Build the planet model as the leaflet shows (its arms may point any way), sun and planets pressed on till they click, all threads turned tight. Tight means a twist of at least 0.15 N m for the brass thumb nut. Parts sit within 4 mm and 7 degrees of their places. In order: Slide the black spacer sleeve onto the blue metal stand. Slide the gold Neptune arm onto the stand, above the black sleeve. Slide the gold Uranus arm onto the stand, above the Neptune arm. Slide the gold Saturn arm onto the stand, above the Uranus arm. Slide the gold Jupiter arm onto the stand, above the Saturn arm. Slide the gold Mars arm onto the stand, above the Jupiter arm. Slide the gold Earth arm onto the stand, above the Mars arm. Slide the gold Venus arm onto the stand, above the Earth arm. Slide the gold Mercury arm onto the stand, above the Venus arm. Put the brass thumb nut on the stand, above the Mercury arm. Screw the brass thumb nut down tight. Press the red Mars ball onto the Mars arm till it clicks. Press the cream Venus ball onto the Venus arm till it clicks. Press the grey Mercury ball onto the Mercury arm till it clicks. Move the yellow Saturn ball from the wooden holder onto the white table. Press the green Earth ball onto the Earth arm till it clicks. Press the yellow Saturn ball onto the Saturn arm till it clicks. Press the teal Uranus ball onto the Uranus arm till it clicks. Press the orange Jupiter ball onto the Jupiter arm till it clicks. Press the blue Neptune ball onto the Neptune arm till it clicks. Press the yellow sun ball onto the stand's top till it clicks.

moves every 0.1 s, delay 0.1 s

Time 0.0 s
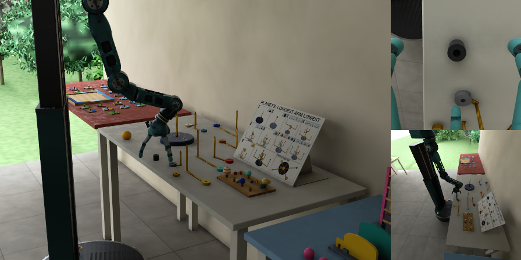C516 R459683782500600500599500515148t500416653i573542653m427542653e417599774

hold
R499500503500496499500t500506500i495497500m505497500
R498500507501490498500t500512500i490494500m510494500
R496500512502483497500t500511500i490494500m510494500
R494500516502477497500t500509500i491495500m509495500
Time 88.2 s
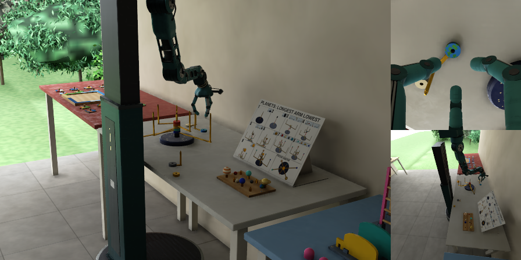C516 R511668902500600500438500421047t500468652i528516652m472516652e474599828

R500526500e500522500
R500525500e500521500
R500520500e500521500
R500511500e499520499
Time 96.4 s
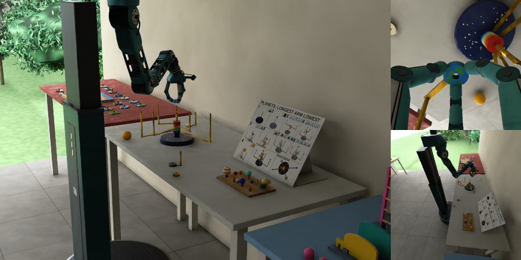C516 R475643882500600500438500421028t500478651i519511651m480511651e439609812

R499492499
R500485496500501500500
R502480488500503500500m535479473
R503478479500504500500m535479473
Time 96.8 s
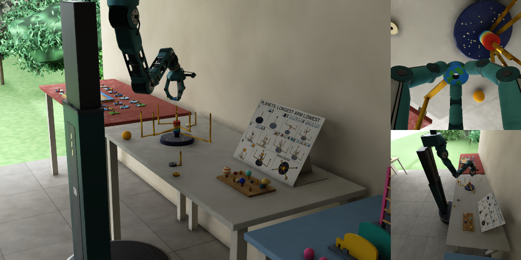C516 R475637880500600500437500423028t500478651i519511651m480511651e440609812

R504479468500505500500m535479473
R504481461500505500500t500528484m535479473
R504489463499505501500m535479473
R503498470499504501500m535479473
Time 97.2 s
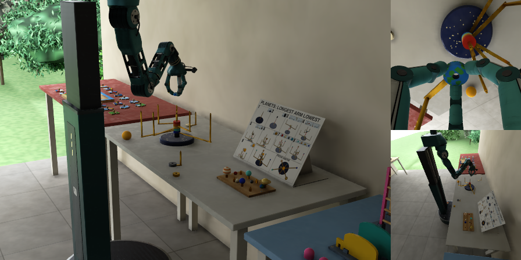C516 R477630865500600501431501428028t500478651i519511651m480511651e439611805

R502507483499503500500m535478473
R501512494m535478473
R500509499m535478473
Rm534478473
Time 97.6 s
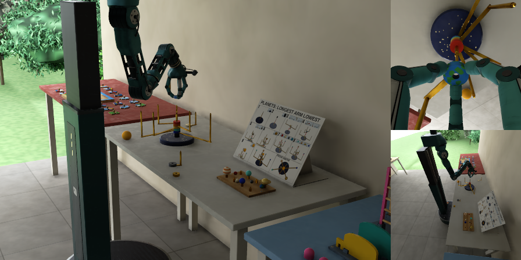C516 R477633861500600500429500429028t500478651i519511651m481511651e437613801

Rm534478473
Rm534478473
R500501500m534478473
R499509499m534478473
R498518499m534478473
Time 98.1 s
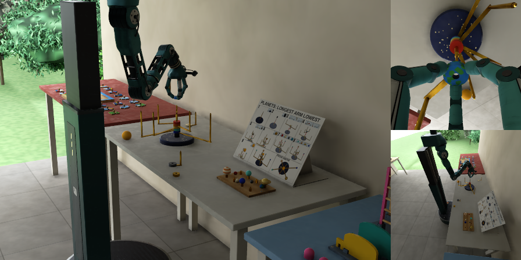C516 R477635860500600500429500429028t500478651i519511651m480511651e437613800

R498525499m534478473
R499527499m534478473
R500529499m534478473
R501529500m534478473
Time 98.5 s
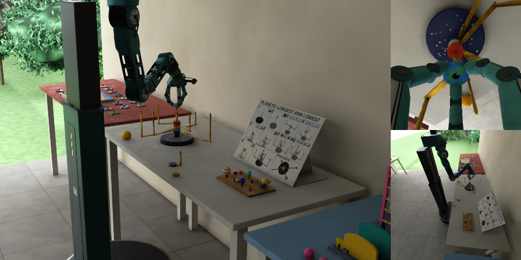C516 R477644860500600500429500429028t500478651i519511651m480511651e435614797

R500528500m534478473
R500527500i466480475m535478473
R500523500m534478473
R501519499i466480475m535478473
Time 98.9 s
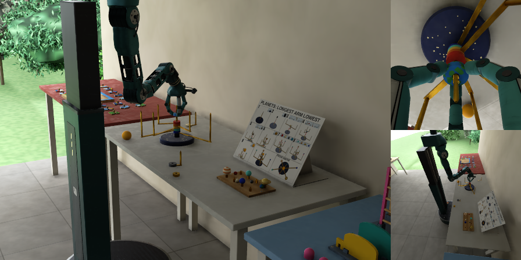C516 R476658860500600500429500429028t500478651i519511651m480511651e432615792

R501515499m535478473
R501512499i466480475m535478473
R501507499i466480475m535478473
R501503499i466480475m535478473
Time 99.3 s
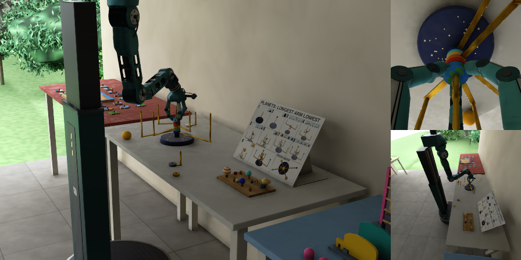C516 R476663860500600500429500429028t500478651i519511651m480511651e432616791

Ri466480475m535478473
Ri466480475m535478473
R501500500i466480475m535478473
Ri466480475m535478473
Ri466480475m534478473
Ri466480475m535478473
Rt500524487i470482480m530480478
Rt500511496i486492494m514491493
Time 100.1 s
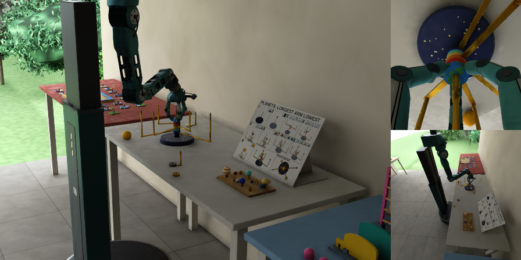C516 R476663860500600500429500429028t500478651i519511651m480511651e432616791

Rt500499500i500500501m500500501
Rt500499500i501500500m499500500
Rt500498500i501501500m499500500
Rt500498500i501501499m499501499
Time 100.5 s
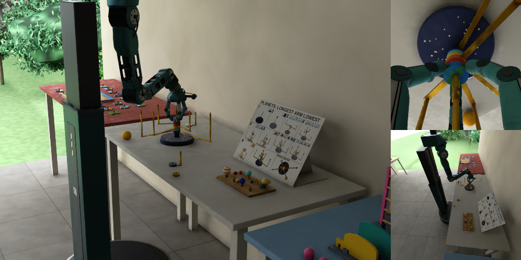C516 R477663860500600500429500429033t500476651i521512652m478513651e432616791

Rt500496500i504502500m497502500
R500500500t500494500i505503500m495503500
Rt500495501i505503501m495503501
Rt500496501
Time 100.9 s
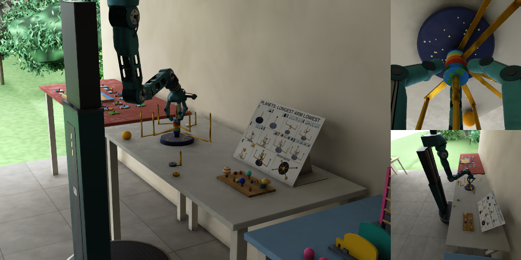C516 R477663860500600500429500429043t500470651i525515652m474515652e432616791

Ri502501501
R500494500
R500487500i501501500
R501477500
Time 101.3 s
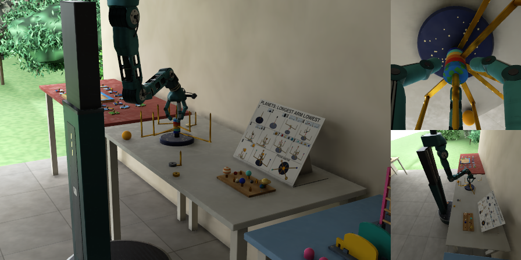C516 R477660860500600500429500429047t500468652i527516652m472516652e432616792

R500469499
R500461500
R500456501
R500457500499500501500
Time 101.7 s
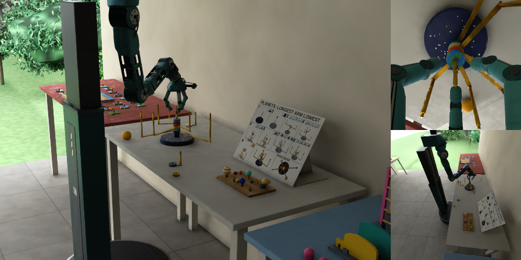C516 R477644860500600500429501429047t500468652i528516652m472516652e434615796

R500462500
R501472500
R501480500
R500489500
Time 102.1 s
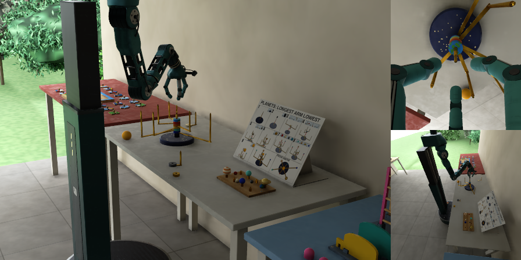C516 R477631860500600500429500429048t500468652i528516652m472516652e438613802

hold
hold
hold
B500500502
B498500508
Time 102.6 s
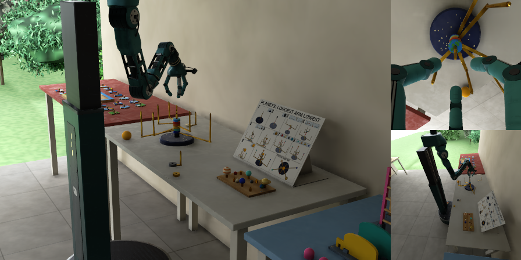C516 R477630860499600500429499429048t500468652i528516652m472516652e438612803

B494500518
B491500530
R498499500 B488500541
B485499551
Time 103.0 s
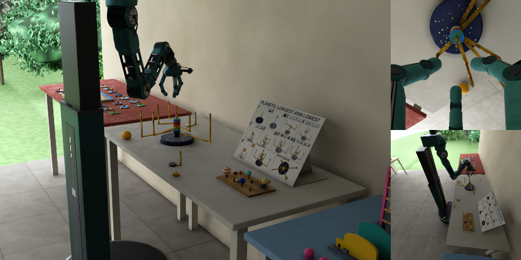C516 R466630864499600499435499424048t500468652i528516652m472516652e433612803

R498500500 B482499559
B480499566
B479499571
B478498576
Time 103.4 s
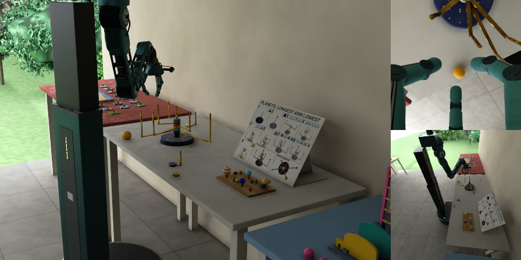C516 R440630869499600499451499413048t500468652i528516652m472516652e419612803

B476498580
B475498580
B476498580
B477498578
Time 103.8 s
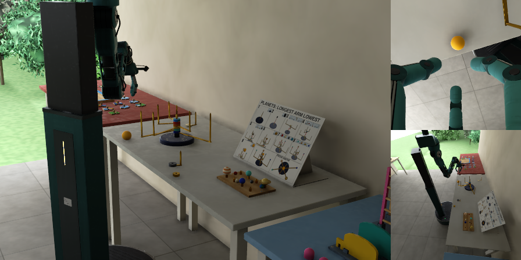C516 R411630868500600499470499405048t500468652i528516652m472516652e406612800

B477498575
B478498570
B481499564
B483499556
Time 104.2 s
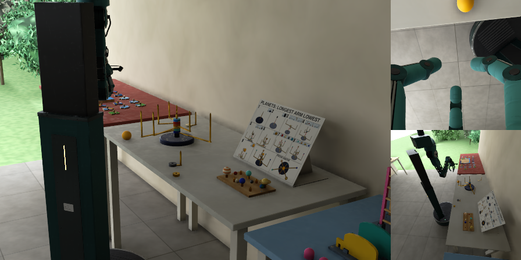C516 R382630861500600499492499400048t500468652i528516652m472516652e392612793

B486499548
R501500501 B489499538
B492499527
B494499517
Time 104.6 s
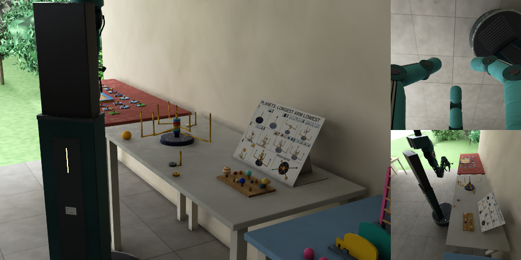C516 R364630853500600499506499400048t500468652i528516652m472516652e382612786

R502500501 B499500506
B507499495
B517499484
B528499474
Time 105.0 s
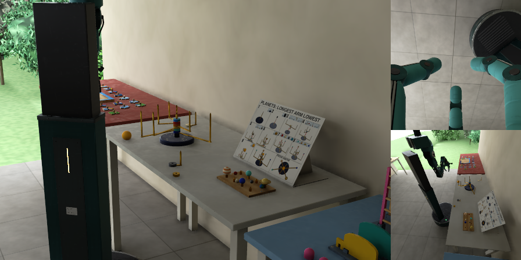C516 R367630855500600500504500400048t500468652i528516652m472516652e383612789

B540498466
B549498458
R502501503500501500500 B557497452
B561497446
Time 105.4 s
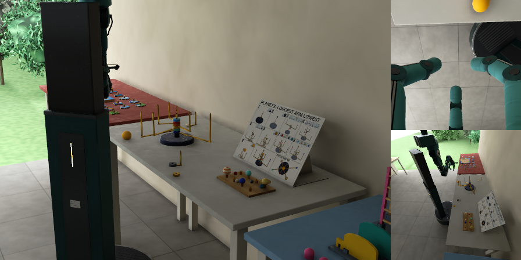C516 R383630873500600499494499400048t500468652i528516652m472516652e391612802

B566496441
B567496440
B566496441
B562497444
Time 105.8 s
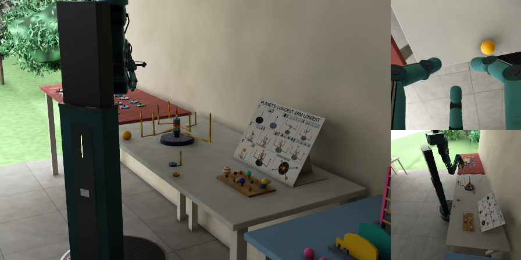C516 R420630902500600499473499404048t500468652i528516652m472516652e415612832

B558497448
B552497453
B543498461
B532499472
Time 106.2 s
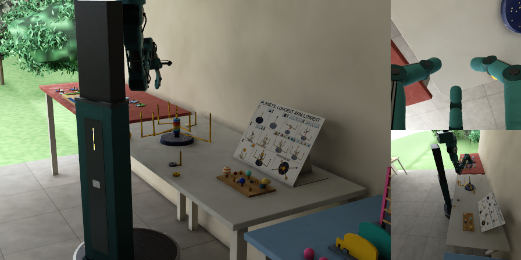C516 R449631917500600499460499409048t500468652i528516652m472516652e434612849

R498499498 B521499482
B510499491
hold
R497499498
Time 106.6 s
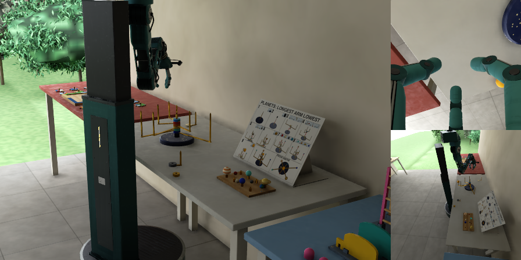C516 R456630921500600499457499410048t500468652i528516652m472516652e439612853

hold
hold
hold
hold
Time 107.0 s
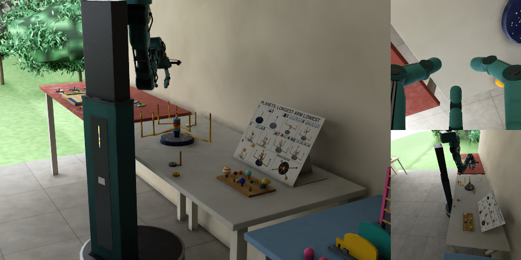C516 R456630920500600500457500410048t500468652i528516652m472516652e439613853

hold
hold
R504495500500503500500 B500500500
R511495501501507500500
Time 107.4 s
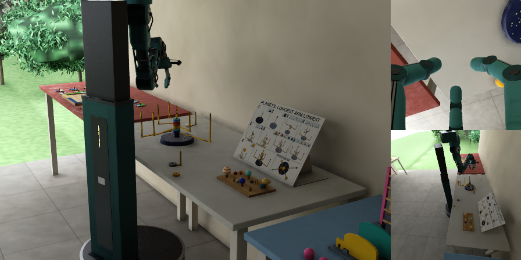C516 R456630920500600500455500411048t500468652i528516652m472516652e439612853

R520509502501514500500
R526527502500520500500
R529537502500526500500
R530540502500530500500
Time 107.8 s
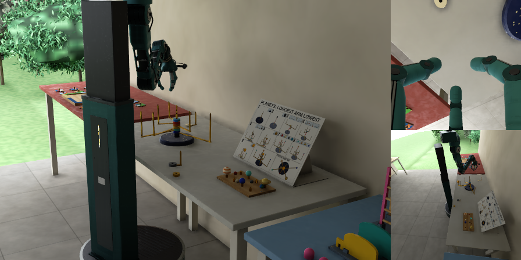C516 R466639921499600500432500426048t500468652i528516652m472516652e441613852

R530541502500532499500
R530540503500533499500
R530540504500533499500
R530541503500531499500
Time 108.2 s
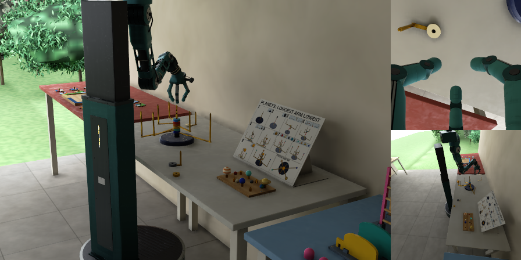C516 R479656922499600499406499467048t500468652i528516652m472516652e443612855

R526540502501527499500
R521538502501522499500
R512531501500515499500
R506522500500509499500
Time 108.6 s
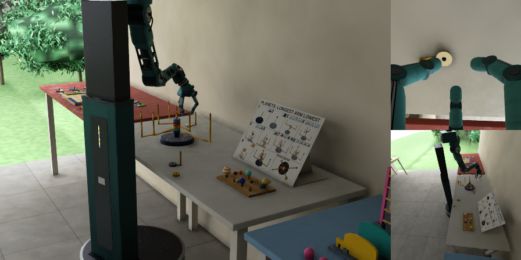C516 R488672922500600500400500499048t500468652i528516652m472516652e447609861

R502511500
hold
R499500500500500500500
hold
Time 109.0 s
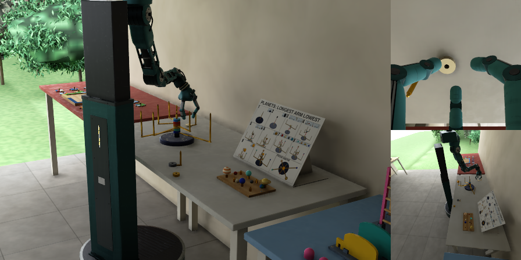C516 R489675922500600500400500502048t500468652i528516652m472516652e448608862

R500501501
R502504506500502500500
R504508512500504500500
R505515515500505500500
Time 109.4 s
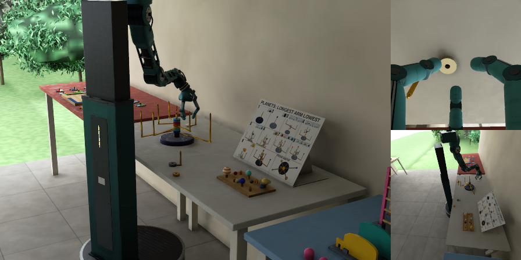C516 R490677925500600500400500505048t500468652i528516652m472516652e449606865

R504522513500505500500
R502522508500504500500
R500518503
R500515500
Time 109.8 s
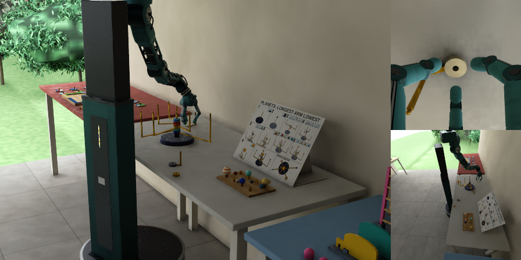C516 R491686929500600499401500511048t500468652i528516652m472516652e452600875

R500512499
R500506500
R500502500
hold
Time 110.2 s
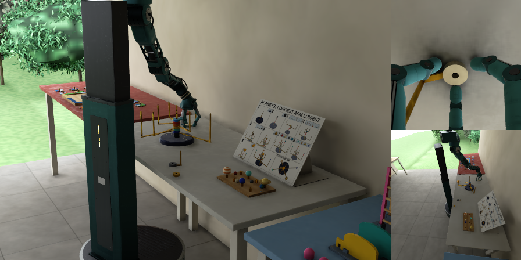C516 R491689929500600500401500510047t500468652i528516652m472516652e453598877

hold
Rt500505500i496497500m504498500
Rt500510500i491495500m509495500
Rt500503499i495497499m505497499
Rt500513495i482490492m518490492
Rt500524488i470483481m530483481
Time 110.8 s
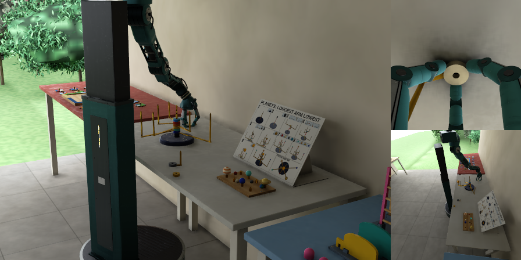C516 R491689928500600500401500510034t500475652i522513652m478513652e453598877

R500500500t500527487i468482479m532482479
R500496500
R500488500t500526486i469482479m531482479
R501478500i468482478m532482478
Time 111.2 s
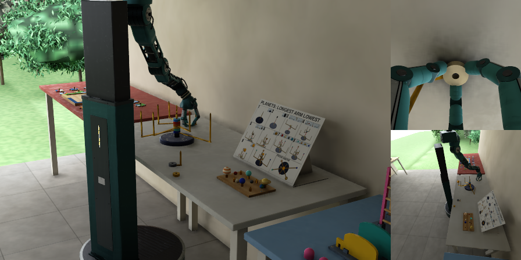C516 R491687929500600500401500510028t500478651i519511650m481511650e452599875

R503468500501499500500t500527485i468481477
R507460501501497500500t500529484i466480475m534480475
R511456501500495501500
R515453503499494501500
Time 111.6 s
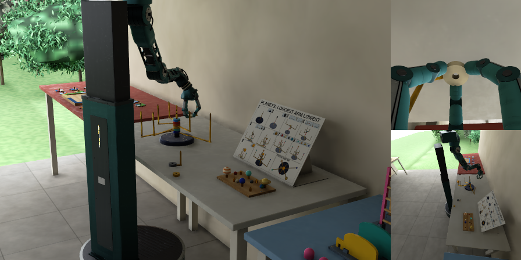C516 R493670929500600501400500506028t500478651i519511650m481511650e451604869

R518453504499494500500
R519453504500493500500
R518453503500493500500
R518453503500493500500
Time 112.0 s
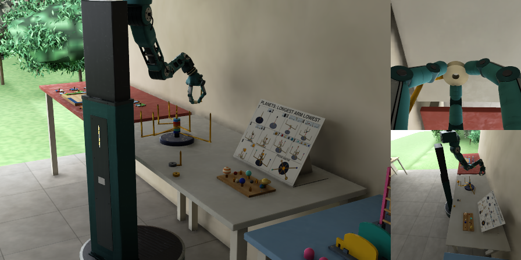C516 R500653930500600501400500498028t500478651i519511650m481511650e454603870

R518453503500494500500
R518456503500495500500
R517462504500496500500
R514475503499497500500
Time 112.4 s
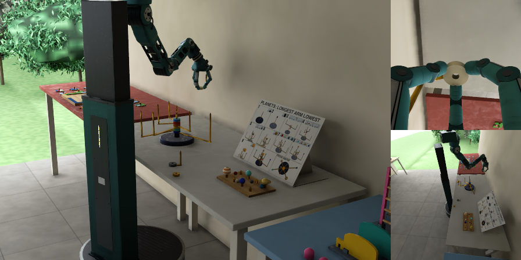C516 R508633931500600501401500489028t500478651i519511650m481511650e460598874

R509493501499498500500
R504503501
R501504500
R500501500
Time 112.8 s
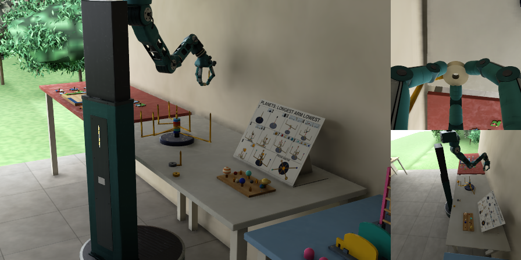C516 R511630932500600500401500487028t500478651i519511650m481511650e463595876

hold
hold
B499500502
B497500509
B494500518
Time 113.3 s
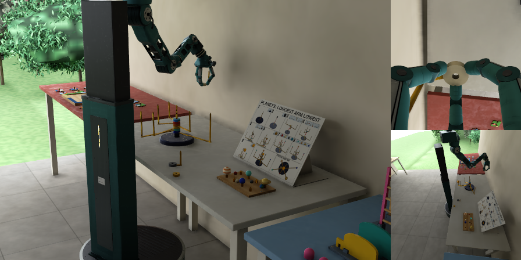C516 R510630932500600500401500486028t500478651i519511650m481511650e462595876

B490500528
R498499500500499500500 B487500536
B484499545
R498499500 B482499553
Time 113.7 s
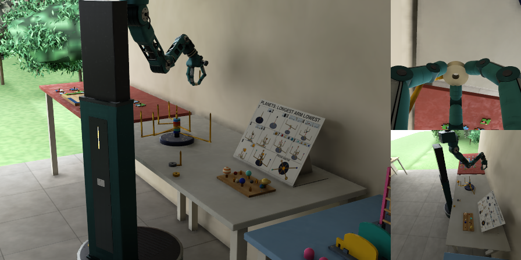C516 R493630937500600500403500475028t500478651i519511650m481511650e452595876

B479499559
B477499564
B475498571
B474498576
